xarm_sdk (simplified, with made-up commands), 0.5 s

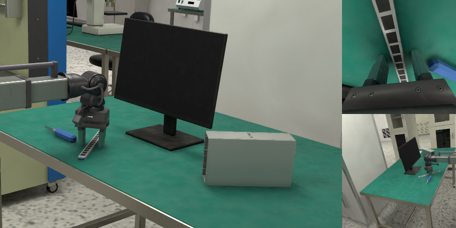R 645 74 15, 0 0 -100, -77 64 0, 50. Base. Camera -75 -1392 552, 55 80 -26, 83 -55 5
arm.set_servo_cartesian([645.4, 73.5, 14.7, 180.0, -0.1, -129.7])
arm.set_gripper_position(448)
base.move(0.0, 0.0, 0.0)

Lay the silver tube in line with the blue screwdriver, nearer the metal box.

arm.set_servo_cartesian([645.4, 73.5, 14.6, 180.0, -0.1, -129.7])
arm.set_gripper_position(159)
base.move(0.1, -0.2, 0.0)
